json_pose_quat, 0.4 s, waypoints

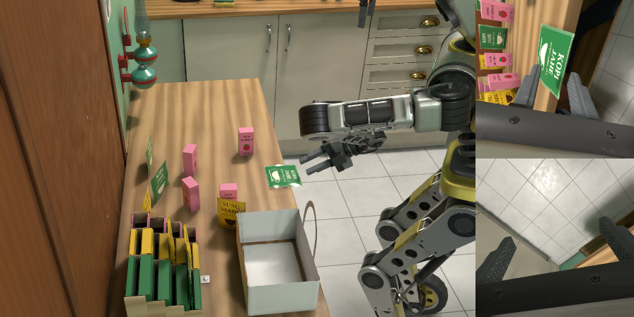R 380 -349 308, 0 0 -100, 0 100 0, 110. L 386 162 33, 77 40 -50, -45 -23 -87, 36. Base. Camera 38 1347 949, 35 -73 -59, -90 -43 0
{"right": {"position": [0.380, -0.349, 0.308], "rotation": [0.001, 0.000, -1.000, 0.001], "gripper": 0.110}, "left": {"position": [0.386, 0.162, 0.033], "rotation": [0.429, -0.740, 0.449, -0.257], "gripper": 0.036}, "base": [0.000, 0.000, 0.000]}

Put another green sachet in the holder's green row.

{"left": {"position": [0.377, 0.157, 0.008], "rotation": [0.456, -0.746, 0.414, -0.253]}}
